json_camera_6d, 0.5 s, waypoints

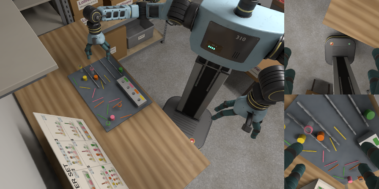R -232 -211 1064, -2 71 71, 100 3 0, 83, tips 19 -49 131, 19 50 131, -19 50 132, -19 -50 132. L 309 91 658, -4 53 85, -88 -42 22, 112, tips 19 66 131, 19 -66 131, -19 -66 131, -19 66 131. Base. Camera 965, 4 -53 -85
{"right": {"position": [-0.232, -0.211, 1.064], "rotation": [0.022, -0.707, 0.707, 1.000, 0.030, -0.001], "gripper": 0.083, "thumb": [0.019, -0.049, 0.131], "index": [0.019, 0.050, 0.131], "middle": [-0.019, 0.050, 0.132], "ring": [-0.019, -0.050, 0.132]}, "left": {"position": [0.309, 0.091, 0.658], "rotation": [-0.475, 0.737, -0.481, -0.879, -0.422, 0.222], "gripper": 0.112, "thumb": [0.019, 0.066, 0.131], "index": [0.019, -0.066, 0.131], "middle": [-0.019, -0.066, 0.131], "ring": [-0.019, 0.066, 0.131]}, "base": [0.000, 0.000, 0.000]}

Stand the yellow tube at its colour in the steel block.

{"right": {"position": [-0.355, -0.180, 1.105], "rotation": [-0.134, -0.620, 0.773, 0.991, -0.090, 0.100], "gripper": 0.045, "thumb": [0.019, -0.028, 0.131], "index": [0.019, 0.029, 0.132], "middle": [-0.019, 0.029, 0.132], "ring": [-0.019, -0.029, 0.132]}, "left": {"position": [0.309, 0.091, 0.658], "rotation": [-0.475, 0.737, -0.480, -0.879, -0.421, 0.222], "gripper": 0.112, "thumb": [0.019, 0.066, 0.131], "index": [0.019, -0.066, 0.131], "middle": [-0.019, -0.066, 0.131], "ring": [-0.019, 0.066, 0.131]}, "base": [0.001, 0.001, 0.001]}
